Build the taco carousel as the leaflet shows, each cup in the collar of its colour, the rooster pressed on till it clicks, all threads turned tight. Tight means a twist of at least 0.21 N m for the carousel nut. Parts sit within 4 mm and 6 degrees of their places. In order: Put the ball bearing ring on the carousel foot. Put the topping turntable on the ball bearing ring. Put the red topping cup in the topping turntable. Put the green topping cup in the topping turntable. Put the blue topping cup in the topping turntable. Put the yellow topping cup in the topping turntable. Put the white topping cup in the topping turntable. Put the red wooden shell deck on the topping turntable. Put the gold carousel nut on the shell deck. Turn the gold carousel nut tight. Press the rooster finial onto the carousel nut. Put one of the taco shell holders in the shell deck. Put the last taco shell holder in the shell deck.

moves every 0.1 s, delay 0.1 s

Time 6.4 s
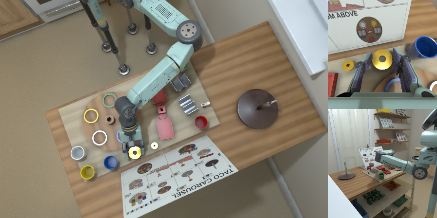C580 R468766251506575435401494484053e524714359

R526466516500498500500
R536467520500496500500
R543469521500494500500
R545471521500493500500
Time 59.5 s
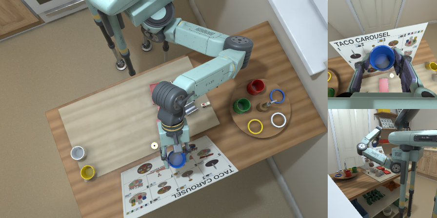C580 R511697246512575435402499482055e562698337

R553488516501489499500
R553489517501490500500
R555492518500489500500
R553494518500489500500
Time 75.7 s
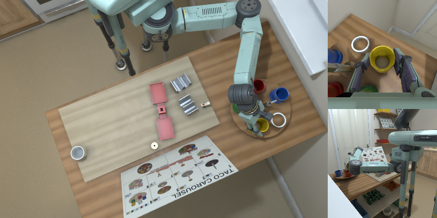C580 R599752278555575463444500417055e582724387

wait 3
R499504500
R499508500500500501500
R499511500
R500510500
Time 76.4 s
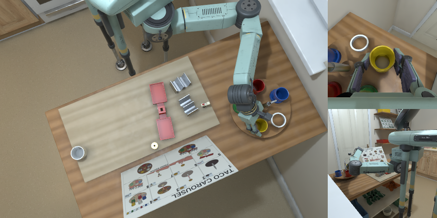C580 R599755278554576463444500417055e582725387

R500509500
R500508500
R500505500
hold
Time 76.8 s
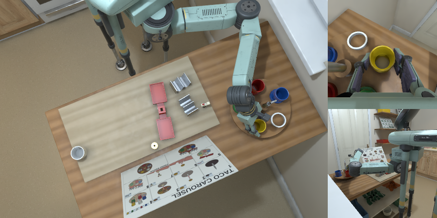C580 R599758278554575463444500417055e582727388

hold
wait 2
R500502500500500500513
hold
hold
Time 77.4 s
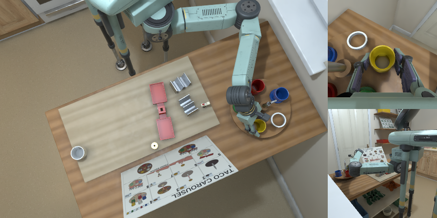C580 R599759278555575463444500417063e582727388

hold
hold
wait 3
R496495503
R492490505
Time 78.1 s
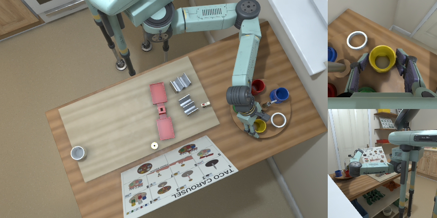C580 R598758278554575463444500417069e582727388

R488482507
R484477508
R476473504500501500500
R468471498500503500500
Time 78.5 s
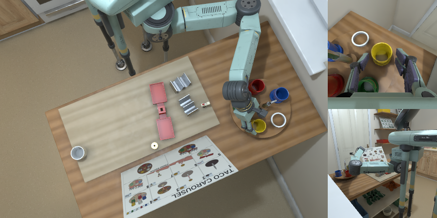C580 R593750281554575463444500417069e582724389

R458473493500506501500
R451478491500508501506
R446483490501511500500
R443486489500514500500
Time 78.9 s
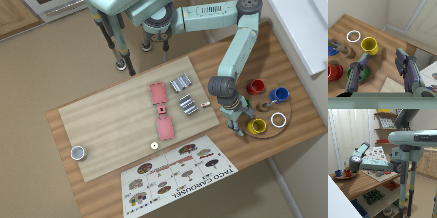C580 R575740278550575458436499423070e581717384

R443489489500516500500
R443492489500516500500
R443494489500516500500
R444496489500515501500
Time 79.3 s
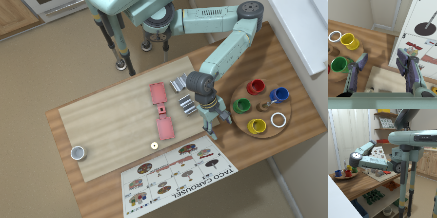C580 R548735273539575447419500441075e579712373

R443497489500516501500
R442498489500516501500
R442500489500516500500e492497466
R443500489500516500500
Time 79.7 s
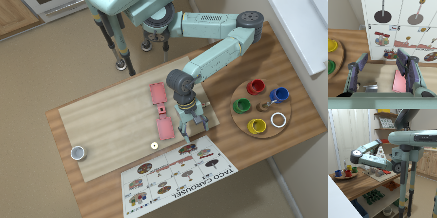C580 R527734269528575440409500458075e577709364

R442501489500516500500
R442502489500516501500
R442503490500516501500
R443503490500515501500
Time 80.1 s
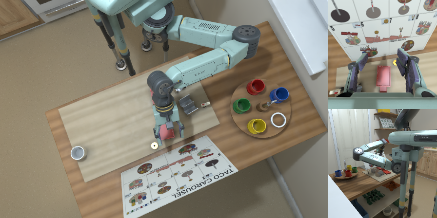C580 R499735264511575435402500482075e570707345

R443504490500515500500
R442505490500516500500
R444506490500516500500
R443506490500516501500e476505465
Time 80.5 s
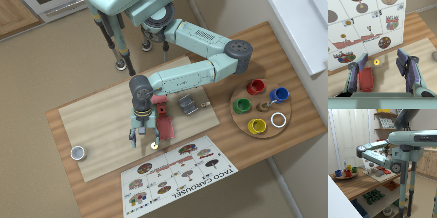C580 R478737260499576435400500501075e563705334

R442507490500516501500
R443508491499516501500
R443509491499516501500
R443510491500516500500
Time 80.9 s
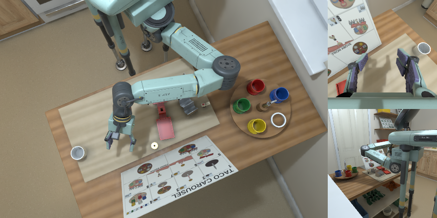C580 R450740256482576437404500527075e548707316

R445512492500516500500
R445513493499515501500
R444515493499514501500
R446517493500512501500
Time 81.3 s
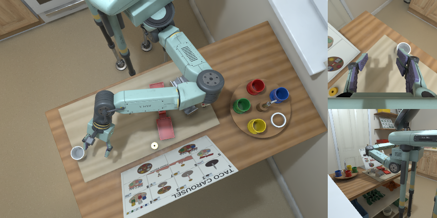C580 R430745253471576442411500545075e538709307

R451519495500508501500
R459520497500505501500
R472517500
R485513501499501500500
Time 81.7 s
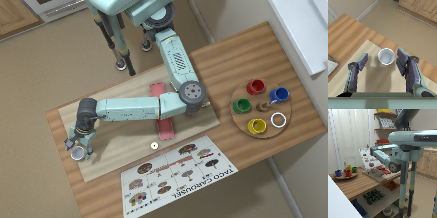C580 R411753252464576446416499554075e523713299

R495507500
hold
hold
hold
hold
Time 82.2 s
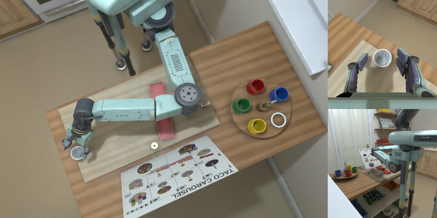C580 R408755252464575445416500555075e520714297

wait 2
R499504499
R499508498
R498516497
R497521496
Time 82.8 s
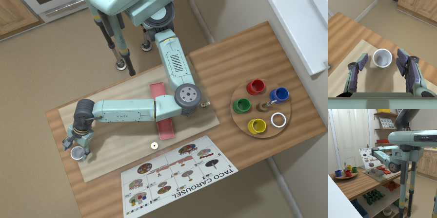C580 R408757251464575445416500555075e520715297

R497521496
R498519496
R498513498
R499508498500500500472
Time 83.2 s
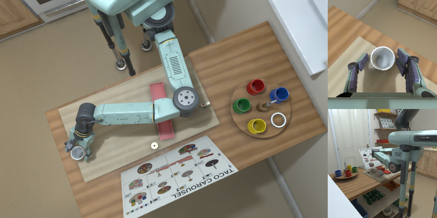C580 R407766250464575445416500555075e519719296

R499504499
hold
R500501501
hold
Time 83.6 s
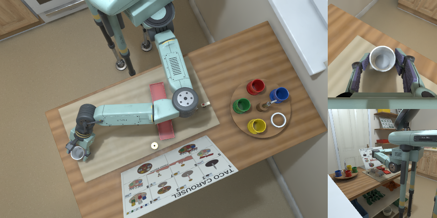C580 R406768249464575445416500555059e518721295

hold
hold
hold
R500494500
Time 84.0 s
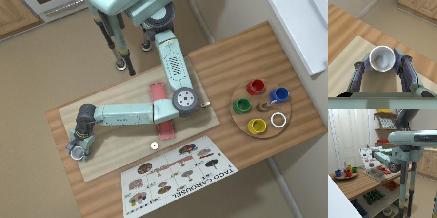C580 R406767250464575445416500555056e518721295

R502488499
R510479498
R521475498500499500500
R534472500500497500500
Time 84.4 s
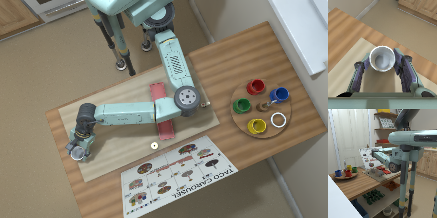C580 R411760249464575445416500554055e522717297

R545472501500493500500
R551474502500490500500
R554476503500487500500
R555478504500485500500
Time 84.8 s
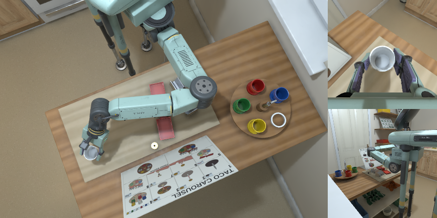C580 R431749250471575440410499543055e537711306

R555479504501483500500
R556480505501481499500
R557481505500481499500
R556483506500481499500
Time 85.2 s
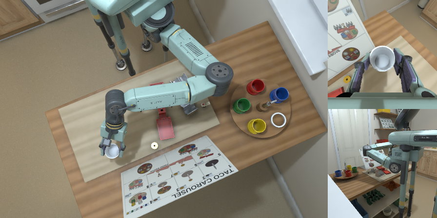C580 R451742252485575436403499522055e546707314

R558483506500481500500
R558484507500481500500
R557485506500481500500
R558486507501481499500
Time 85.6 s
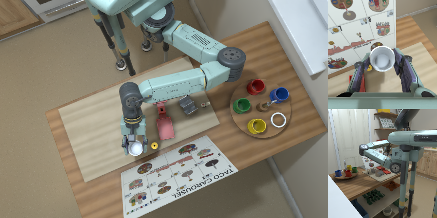C580 R475735255502575434400499496055e556703326

R559486507501481499500
R559487508500481500500e517497529
R558488508500481500500e515499527
R558489508500481499500
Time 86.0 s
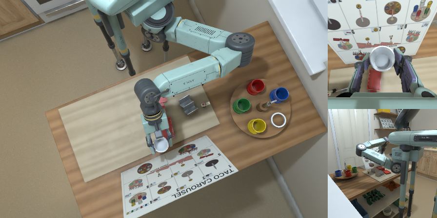C580 R499729258519575437405499470055e564700338

R557490508500482499500
R558490508500481500500
R558491509500481500500
R559492510500481499500
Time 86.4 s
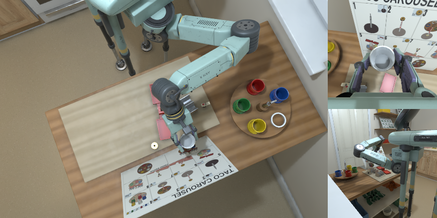C580 R526725262536576446418499443055e570699353

R559493510500482499500
R558494510500482500500
R558496510500482500500e505502518
R559497510500481499500e505502516
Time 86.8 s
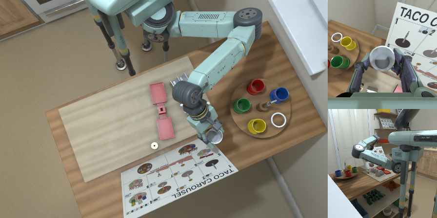C580 R548722266548576455433499426055e572699360

R558499510500482499500
R558500511500482499500
R558502512500482500500
R557503512500482500500
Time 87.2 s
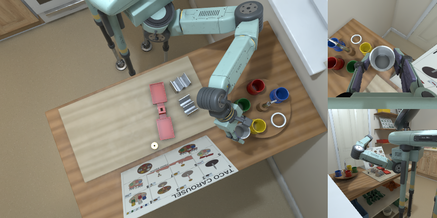C580 R575722271559576472457499410055e574699368

R556506512500482499500
R555510512500482499500
R554513513500482499500
R553518513500483500500
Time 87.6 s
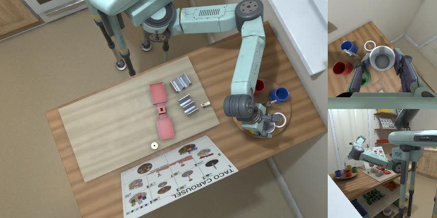C580 R596725275564576486479500402055e575700370

R552523514500484499500
R547531514499486499500
R540536513499489499500
R531540512500492500500
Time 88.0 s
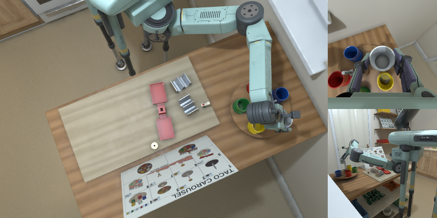C580 R617736281566575500501499400055e577705370

R521540510500495500500
R510530506
R504520504e504514504
R501509501
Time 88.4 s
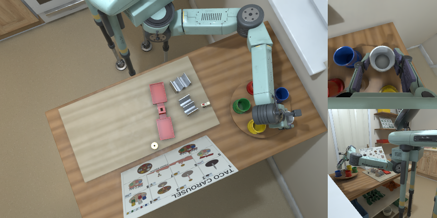C580 R625750285566575505508499400055e579712372

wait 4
R500500500
hold
hold
R500504500
R500509500
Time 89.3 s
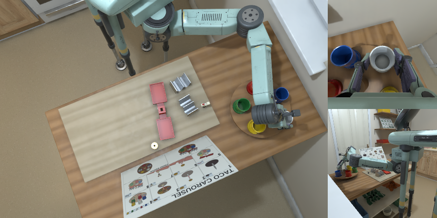C580 R625752285566575504507499400055e580715372

R500511500
R500510500
R500509500
R500508500
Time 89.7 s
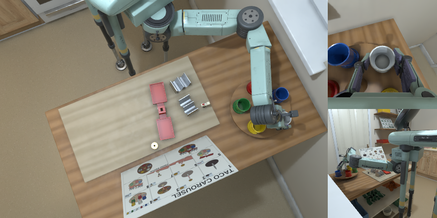C580 R625756285565575504507499400055e580716372

R500505500
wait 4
R500500500
hold
hold
hold
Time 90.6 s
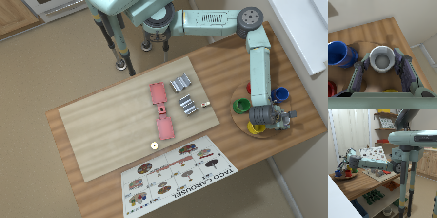C580 R625758285566575504507499400055e581717373

R500500500500500500513
hold
hold
hold
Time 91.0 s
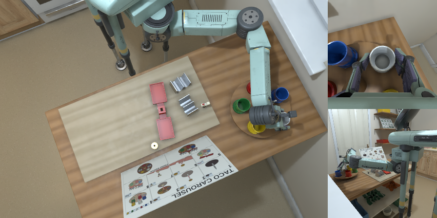C580 R625758285566575504507499400066e581717373

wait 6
R500499500
R500498500
hold
hold
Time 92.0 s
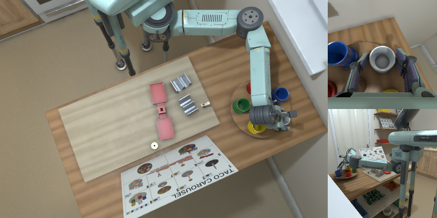C580 R625757285566575504507499400069e581717373

hold
R500495500
R500490500
R500482499
R499475497
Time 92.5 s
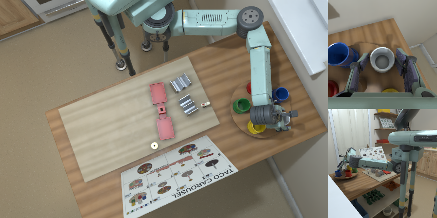C580 R625755285566575504507499400069e580716372

R492474490500502500500
R484477482501506500500
R474480478500511500500
R470482481500516500500
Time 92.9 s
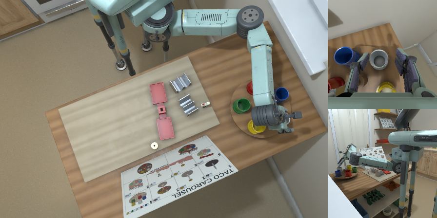C580 R620744280566575501502500400069e578710369

R469485486500519500500
R472490490500519500481
R473493491500520500500
R474494492500520501500
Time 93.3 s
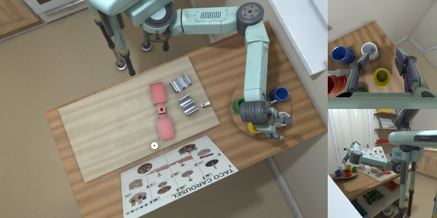C580 R609739275564575486478500402067e578708372

R473494493500520501500
R473495494500519500500
R473496495500519500500
R472496496500520501500
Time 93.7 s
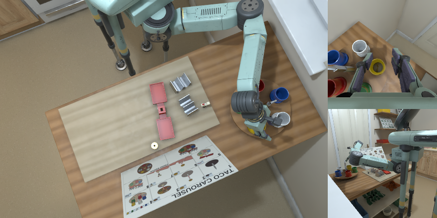C580 R596736271557575467449500414050e579710379

R473496497500520501500
R472498497500520500500
R471499497500520500500
R472498498500519500500
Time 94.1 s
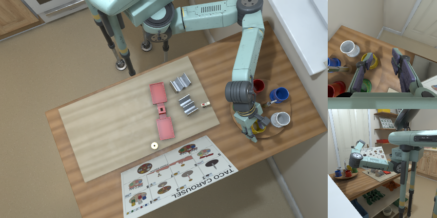C580 R585735270545575452427500432050e580713384

R471499499500519501500
R472499499500519501500
R472500499500520500500
R471500499500520500500
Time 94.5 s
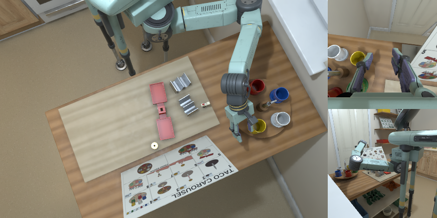C580 R574734270532575443413500452050e581716387

R472500501500519501500
R471500501500520501500
R471501502500520500500
R472502502500519500500
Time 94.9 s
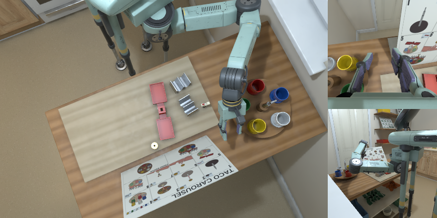C580 R560734270512575435402500482050e582723388

R473502502500518501500
R477502502500516501500
R484502502500511500500
R490501502500508500500
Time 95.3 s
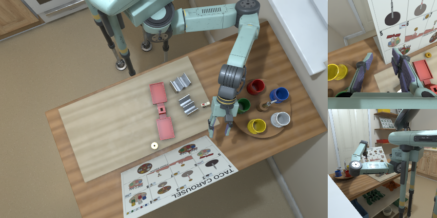C580 R551735271497575434400500504050e582727388

R495500501
hold
hold
hold
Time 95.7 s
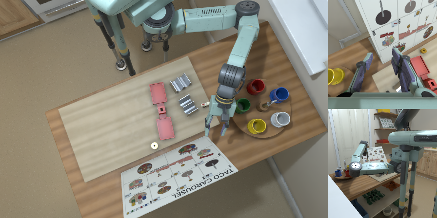C580 R548735271493575435401500511050e582728387

hold
hold
R500501500
hold
R500501500
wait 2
Re499495501
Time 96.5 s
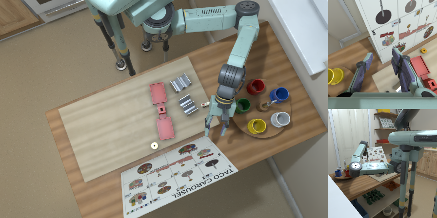C580 R548736271493575435401500511050e582728387

Re497481509
Re495471516
Re493467517
Re491466516
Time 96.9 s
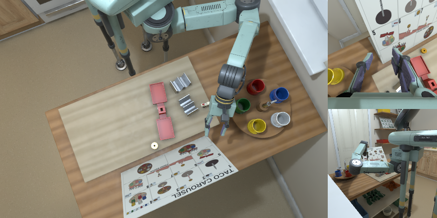C580 R548736271493575435401500511050e581722390

Re489465514
Re491475509
hold
hold
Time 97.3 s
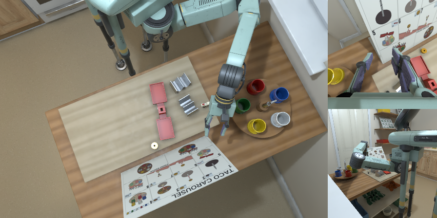C580 R548736271493575435401500511050e577708396

hold
R497500500500502500500
R494500500500505500500
R489501501500509500500
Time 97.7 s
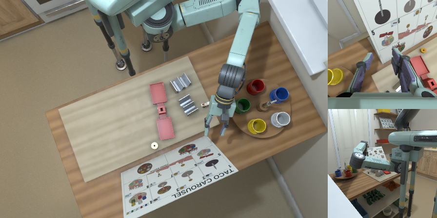C580 R547736271491575435401500513050e577709396

R484502502500511500500
R479504504500514500500
R476504505500517500500
R474504506500518500500
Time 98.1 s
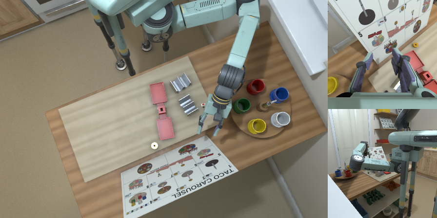C580 R539737273478575438406500534050e580715393

R474505506500518500500
R474506507500519500500
R475506508501519500500
R476506508501518500500
